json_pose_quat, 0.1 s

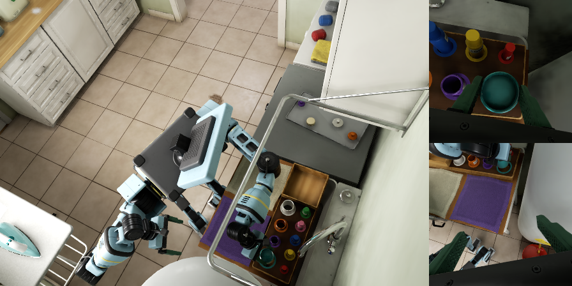R 340 -252 317, 42 40 -82, 69 -73 0, 110. L 609 -54 116, 56 13 -82, 22 -97 0, 57. Base. Camera 800 -235 1596, -43 25 -87, 71 68 -16
{"right": {"position": [0.340, -0.252, 0.317], "rotation": [0.111, -0.885, -0.353, -0.281], "gripper": 0.110}, "left": {"position": [0.609, -0.054, 0.116], "rotation": [0.033, -0.948, -0.107, -0.297], "gripper": 0.057}, "base": [0.000, 0.000, 0.000]}

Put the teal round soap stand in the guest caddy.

{"left": {"position": [0.612, -0.057, 0.099], "rotation": [0.031, -0.948, -0.107, -0.298], "gripper": 0.052}}
